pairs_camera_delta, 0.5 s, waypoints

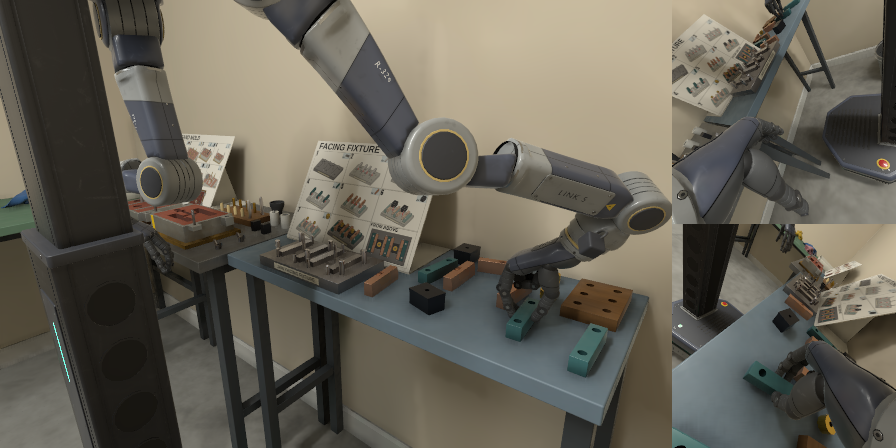R 319 148 685, 1 95 32, -76 -20 62, 18, tips 15 29 124, 24 62 126, 6 62 125, -10 40 61, -21 39 55. L -463 106 961, 4 95 30, -100 4 1, 96, tips 15 12 123, 21 -106 124, 4 -106 125, -13 -107 122, -28 -104 102. Base. Camera 1203, -4 -95 -30

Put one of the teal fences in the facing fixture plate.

R: position x=-1 y=-13 z=-4 grip=-15 thumb thumb_x=+3 thumb_y=+26 thumb_z=-10 index index_x=-3 index_y=-15 index_z=-5 middle middle_x=-1 middle_y=-12 middle_z=-5 ring ring_x=+0 ring_y=+1 ring_z=-4 little little_x=+0 little_y=+0 little_z=-3
